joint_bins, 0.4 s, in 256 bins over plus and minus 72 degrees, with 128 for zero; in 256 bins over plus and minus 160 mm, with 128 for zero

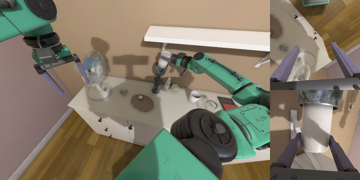R joints 98 124 -94 104 136 -18 -50, 432 -602 1187, 99 -9 -14, 9 100 0, 65. L joints 125 6 -94 75 124 -98 70, 449 -41 1237, 0 0 -100, 0 100 0, 80. Torso joints 844. Camera 114 -56 1477, 52 -45 -73, -65 -76 0

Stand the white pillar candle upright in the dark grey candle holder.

116 121 130 124 122 129 136 166 128 128 128 128 128 128 128 255 128
